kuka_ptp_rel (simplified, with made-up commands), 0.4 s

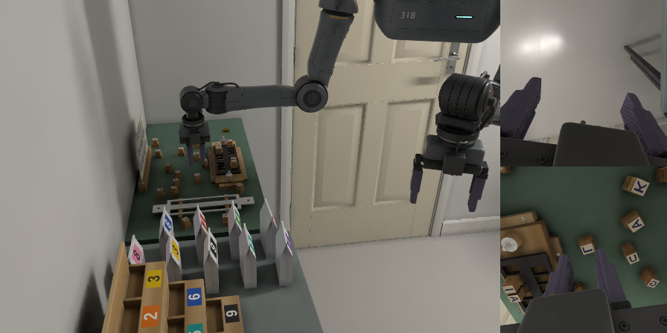R joints 3 8 72 86 -11 -95 -85, 196 -661 90, 0 0 -100, 42 -91 0, 28. L joints 34 -14 -17 78 -3 -115 25, 565 29 291, 0 0 -100, 0 -100 0, 94. Torso joints 670. Base. Camera 1365 -96 773, -83 -27 -48, -30 95 -2

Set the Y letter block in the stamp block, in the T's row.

R: PTP_REL {A1 2.60, A2 6.50, A3 -4.43, A4 -10.59, A5 1.37, A6 3.65, A7 2.52}
L: PTP_REL {A1 0.06, A2 -0.02, A3 0.01, A4 -0.08, A5 0.01, A6 0.04, A7 0.00}
